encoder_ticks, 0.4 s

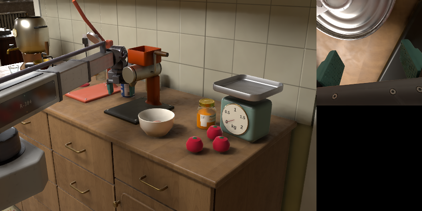R joints -23 169 181 0 -84 -4, 756 301 51, 9 5 -100, 45 -89 0, 94. Torso joints 673. Camera -239 -869 554, 68 64 -35, 68 -73 -1
1787,169,181,2054,1089,2007,94,673

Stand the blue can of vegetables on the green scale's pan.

1784,193,204,2053,1089,2010,94,673
